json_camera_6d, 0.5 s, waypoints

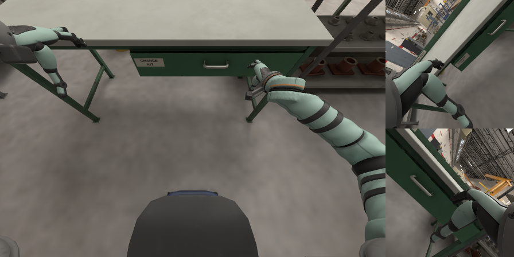R 233 -202 522, -1 -3 100, -2 -100 -3, 81, tips 13 -11 103, 17 89 104, 4 90 105. L -267 -132 296, 0 34 94, 2 94 -34, 81, tips 13 31 89, 18 -110 90, 3 -110 91. Base. Head 0 45. Camera 549, 0 -42 -91
{"right": {"position": [0.233, -0.202, 0.522], "rotation": [-1.000, 0.017, -0.013, -0.016, -0.999, -0.028], "gripper": 0.081, "thumb": [0.013, -0.011, 0.103], "index": [0.017, 0.089, 0.104], "middle": [0.004, 0.090, 0.105]}, "left": {"position": [-0.267, -0.132, 0.296], "rotation": [1.000, -0.019, 0.008, 0.021, 0.942, -0.336], "gripper": 0.081, "thumb": [0.013, 0.031, 0.089], "index": [0.018, -0.110, 0.090], "middle": [0.003, -0.110, 0.091]}, "base": [0.000, 0.000, 0.000], "head": [-0.001, 0.785]}

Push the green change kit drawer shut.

{"right": {"position": [0.238, -0.182, 0.473], "rotation": [-1.000, 0.016, -0.013, -0.017, -0.995, 0.097], "gripper": 0.081, "thumb": [0.013, -0.011, 0.103], "index": [0.017, 0.089, 0.104], "middle": [0.003, 0.089, 0.105]}, "left": {"position": [-0.267, -0.132, 0.296], "rotation": [1.000, -0.019, 0.009, 0.021, 0.942, -0.336], "gripper": 0.081, "thumb": [0.012, 0.032, 0.089], "index": [0.018, -0.110, 0.090], "middle": [0.004, -0.110, 0.091]}, "base": [0.000, 0.000, 0.000], "head": [-0.001, 0.785]}
